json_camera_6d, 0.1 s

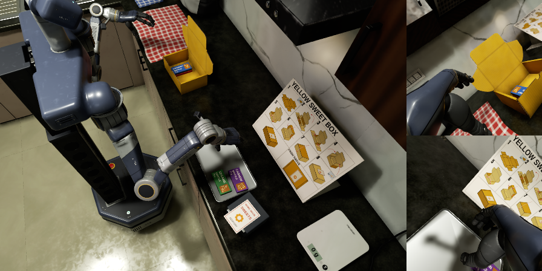R 98 39 1117, 0 54 84, 86 -43 28, 62, tips 15 8 124, 21 85 125, 4 85 126, -12 86 122, -28 88 109. L -307 -549 1391, 61 43 66, -79 33 52, 96, tips 15 12 123, 21 -105 124, 4 -106 126, -13 -107 122, -28 -105 102. Base. Camera 1067, 0 -54 -84
{"right": {"position": [0.098, 0.039, 1.117], "rotation": [-0.517, -0.724, 0.457, 0.856, -0.435, 0.279], "gripper": 0.062, "thumb": [0.015, 0.008, 0.124], "index": [0.021, 0.085, 0.125], "middle": [0.004, 0.085, 0.126], "ring": [-0.012, 0.086, 0.122], "little": [-0.028, 0.088, 0.109]}, "left": {"position": [-0.307, -0.549, 1.391], "rotation": [-0.011, 0.840, -0.542, -0.789, 0.326, 0.520], "gripper": 0.096, "thumb": [0.015, 0.012, 0.123], "index": [0.021, -0.105, 0.124], "middle": [0.004, -0.106, 0.126], "ring": [-0.013, -0.107, 0.122], "little": [-0.028, -0.105, 0.102]}, "base": [0.000, 0.000, 0.000]}

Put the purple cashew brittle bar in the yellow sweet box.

{"right": {"position": [0.119, 0.082, 1.095], "rotation": [-0.432, -0.758, 0.489, 0.902, -0.366, 0.230], "gripper": 0.061, "thumb": [0.015, 0.008, 0.124], "index": [0.021, 0.085, 0.125], "middle": [0.004, 0.085, 0.126], "ring": [-0.012, 0.086, 0.122], "little": [-0.028, 0.088, 0.109]}, "left": {"position": [-0.307, -0.549, 1.391], "rotation": [-0.011, 0.841, -0.542, -0.790, 0.325, 0.520], "gripper": 0.096, "thumb": [0.015, 0.012, 0.123], "index": [0.021, -0.105, 0.124], "middle": [0.004, -0.106, 0.126], "ring": [-0.013, -0.107, 0.122], "little": [-0.028, -0.105, 0.103]}, "base": [0.000, 0.000, 0.000]}
